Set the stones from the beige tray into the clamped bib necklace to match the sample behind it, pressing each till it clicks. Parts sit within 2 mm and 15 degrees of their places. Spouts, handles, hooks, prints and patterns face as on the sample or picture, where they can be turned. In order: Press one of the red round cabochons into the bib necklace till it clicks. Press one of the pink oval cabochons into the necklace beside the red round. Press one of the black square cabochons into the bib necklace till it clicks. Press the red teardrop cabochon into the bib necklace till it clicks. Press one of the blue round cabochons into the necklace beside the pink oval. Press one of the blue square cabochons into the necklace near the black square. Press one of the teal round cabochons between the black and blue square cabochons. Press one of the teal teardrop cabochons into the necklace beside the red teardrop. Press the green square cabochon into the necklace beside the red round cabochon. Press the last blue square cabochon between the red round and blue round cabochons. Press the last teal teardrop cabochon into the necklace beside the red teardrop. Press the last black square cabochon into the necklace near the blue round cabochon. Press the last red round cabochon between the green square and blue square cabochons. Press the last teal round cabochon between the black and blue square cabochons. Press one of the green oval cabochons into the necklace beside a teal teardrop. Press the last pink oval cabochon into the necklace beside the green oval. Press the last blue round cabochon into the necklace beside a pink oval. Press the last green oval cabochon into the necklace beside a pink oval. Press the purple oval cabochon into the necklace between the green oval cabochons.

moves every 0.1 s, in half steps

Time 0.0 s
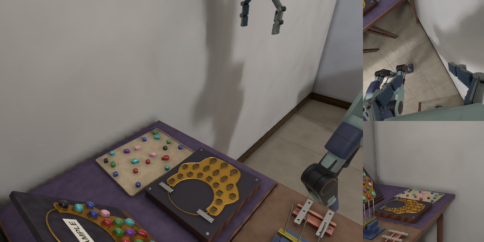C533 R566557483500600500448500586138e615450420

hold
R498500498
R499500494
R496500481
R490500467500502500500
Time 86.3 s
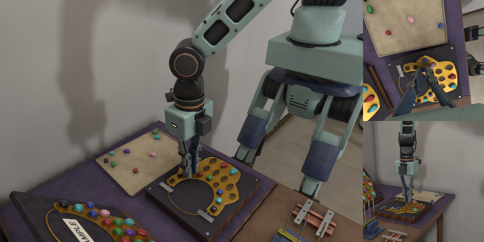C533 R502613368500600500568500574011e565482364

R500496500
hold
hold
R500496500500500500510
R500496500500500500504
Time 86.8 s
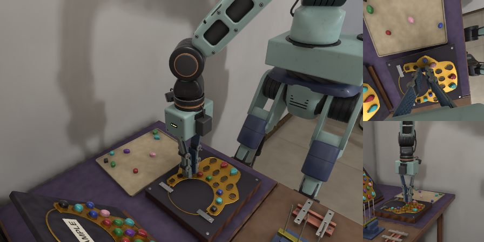C533 R502613368500600500568500574011e565482364

R500492500
R500488500
R495484509
R489480521
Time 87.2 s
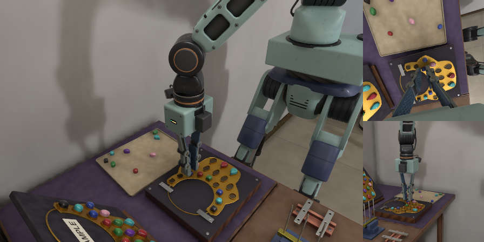C533 R501610368500600500568500574015e565480365

R478484543e482492513
R463492567e463496519
R452498583500498500505e445498528
R447500594e437500535
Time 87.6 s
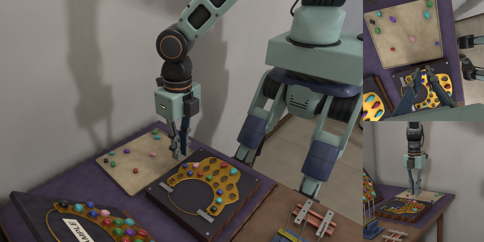C533 R494608381500600500567500574015e558478369

R446504600e432504539
R446512600500498500500e430514540
R448520597
R449524593
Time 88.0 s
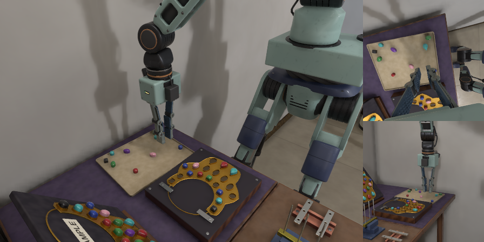C533 R483611403500600499566500575020e542481378

R457522579
R468520558
R483514534
R493508514
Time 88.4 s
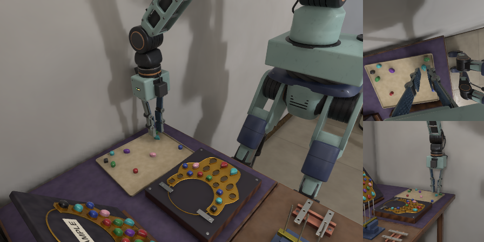C533 R476615416500600499566500575020e532485386

hold
hold
hold
hold
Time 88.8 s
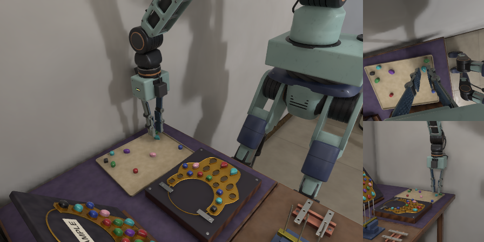C533 R475615416500600500566500575020e532485386

R500506500
R501512498
R501518498
R500518500
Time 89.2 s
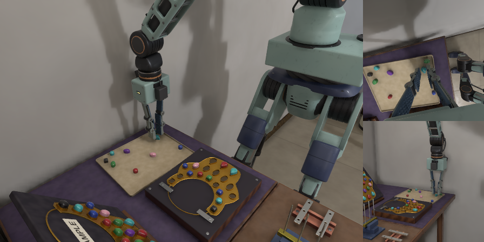C533 R476618416500600500566500575020e531487386

R500512500
R500506500
hold
hold
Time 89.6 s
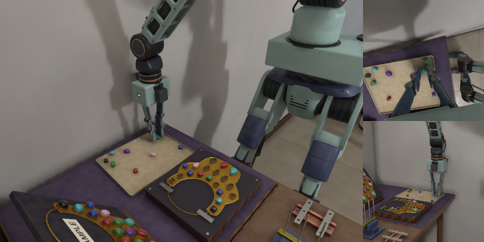C533 R475619416500600500566500575020e531488386

R500500500500498500489
hold
hold
hold
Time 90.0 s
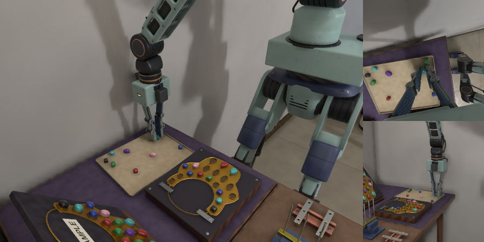C533 R475619416500600500566500575016e531488386

hold
hold
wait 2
R501490498500502500500
R505480496500506500500e513492489
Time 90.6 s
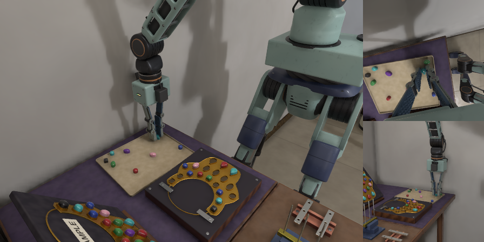C533 R476619416500600500566500575015e531487386

R516468486500518500500
R534462473500534500500
R554460456500558500500
R571462442501576498500
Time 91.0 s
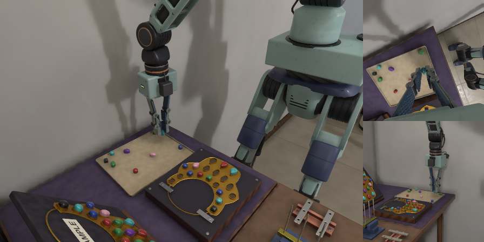C533 R483611410499600499583501555015e540481380

R577472434501584498500e590482443
R581484431501588498500
R584494429500592500500
R583500431500590500500
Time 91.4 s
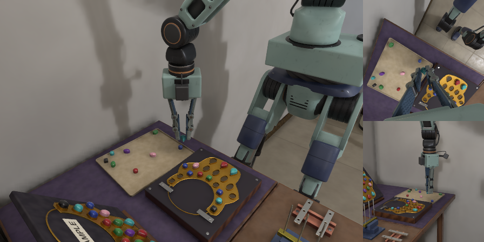C533 R500607395499600500600501494015e560478369

R580508433500588500500e588506460
R575516438500582500500e578514466
R558520453500564500500e558516476
R539518468498544499500e535514484
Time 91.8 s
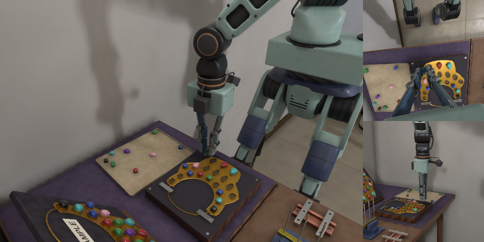C533 R515609382499600501580501440015e577479362

R520514483499524497500e514510491
hold
R499502497
hold
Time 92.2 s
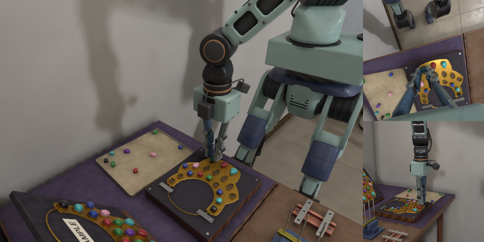C533 R518611380500600500573500432015e579481361

R500500500
hold
hold
R500504500
R500508500
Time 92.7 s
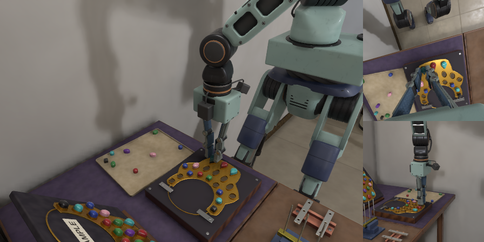C533 R518612380500600500573500432015e579481361

R500512500
R500514500
R500516500
R500520500
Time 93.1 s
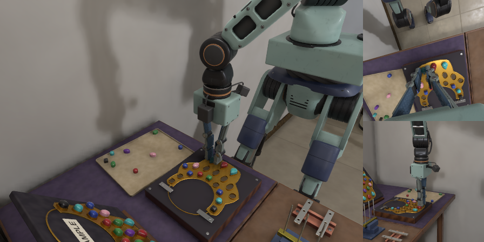C533 R518613380500600500573500432015e578482360

R500522500500500500500
R500522500
R500518500
R500510500
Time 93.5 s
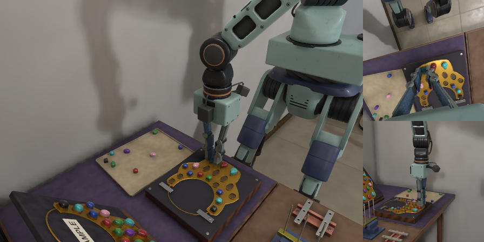C533 R518613380500600500573500432015e577482360

R500502500
R500496500
hold
R500494500
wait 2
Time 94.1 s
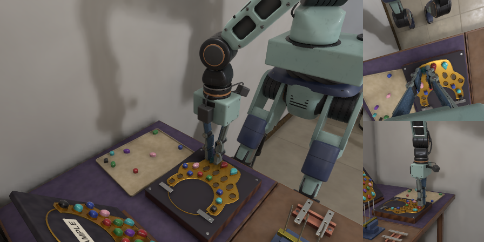C533 R518613380500600500573500432015e577482361

R500494500500500500510
R500494500500500500505
hold
hold
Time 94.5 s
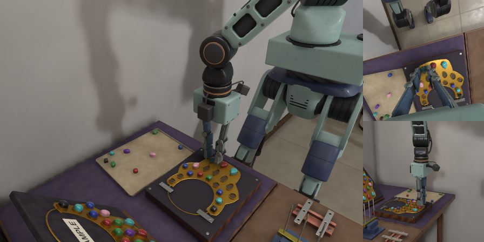C533 R518612380500600500573500432021e578481361

R500498500
R500492500
R491486500500496500500
R476480503500490500500
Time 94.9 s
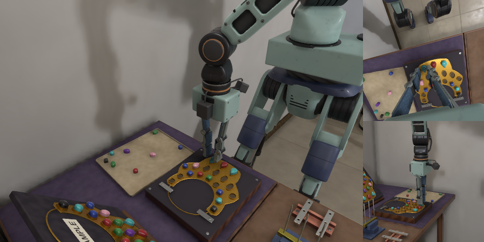C533 R517610380500600500575500434021e578480361

R454482506500484500500e475504505
R433492508500476500500e455516504
R418498511500468500495e438524506
R406500512500464500500
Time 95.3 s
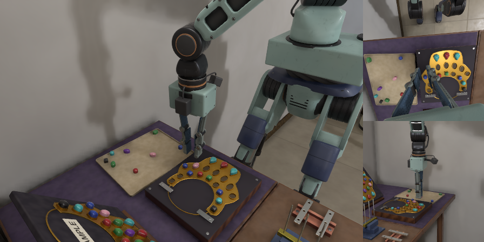C533 R504608382500600500585500447019e569483362

R406500512500464500500
R404500511500464500500
R404500511499464502500
R404502511499464502500
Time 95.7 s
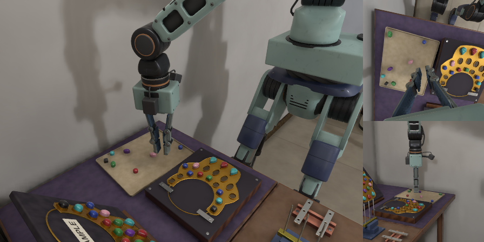C533 R481608385500600500597500475016e553488367

R407502510499464502500e433534529
R407502510499466502500e434538531
R407506510499466502500e434540536
R406514512499464502500e430546543
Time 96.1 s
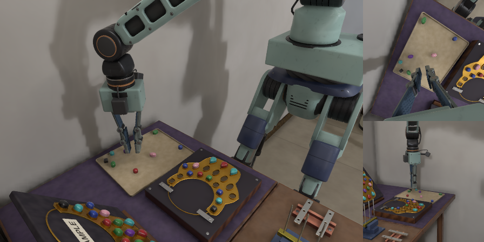C533 R460609387501600501600499501016e539497374

R409520511497466501500e432552548
R414522509497468501500
R428522508499474502500
R450518506499482502500
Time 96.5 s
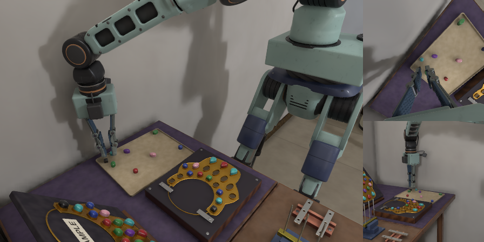C533 R443614389501600501597499523016e525509385

R472512501499490502500
R489506499499496502500
R496502498
R500500500499500502500
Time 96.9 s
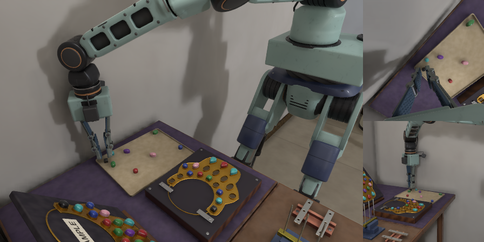C533 R441615389500600500596500526016e522512388

R500500500
hold
hold
R499504502
R499510502
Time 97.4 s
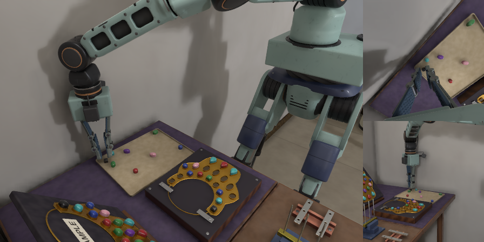C533 R441615389500600500596500526016e522512388

R499516502
R500516500
R500512500
R500506500
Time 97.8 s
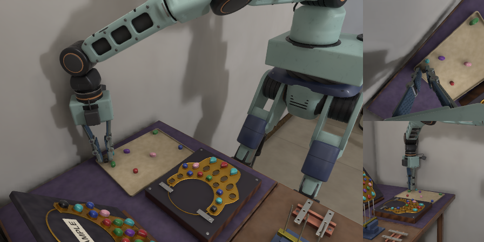C533 R441618390500600500596500526015e522514388

R502502501
R506500501
R510500503
R510500503
